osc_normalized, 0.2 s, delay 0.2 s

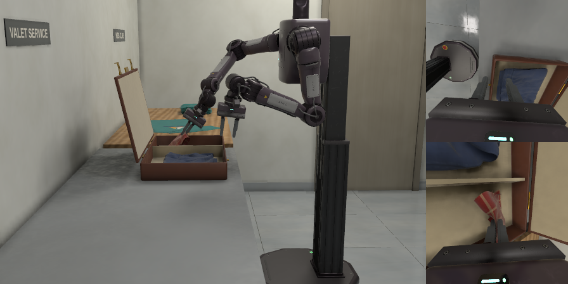R 586 -193 103, 57 0 -82, 82 0 57, 3. L 383 254 192, 14 -8 -99, 99 3 13, 40. Base. Camera 458 2170 571, -1 -98 -21, -100 1 0

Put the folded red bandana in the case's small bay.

[-0.075, 0.001, -0.066, 0.001, 0.013, 0.000, 0.91, 0.000, 0.000, 0.000, 0.000, 0.000, 0.000, 0.27, 0.000, 0.000, 0.000]
